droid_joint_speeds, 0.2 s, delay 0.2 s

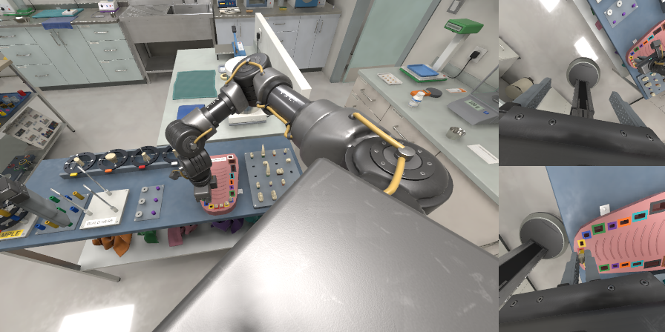R joints 85 28 -110 111 -70 -12 -60, 443 -195 104, 0 0 -100, 79 -62 0, 12. L joints 138 20 -100 125 -67 40 -160, 371 114 463, 0 0 -100, 0 -100 0, 110. Torso joints 911. Base. Head -47 52. Camera 102 -53 717, 43 -45 -78, -73 -69 0

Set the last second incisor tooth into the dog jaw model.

[-0.06, -0.01, -0.02, -0.07, 0.04, -0.03, -0.06, 1.00, 0.00, 0.01, 0.00, 0.00, 0.00, 0.00, -0.01, 0.00, 0.000, 0.000, 0.000, 0.00, 0.00, 0.00]
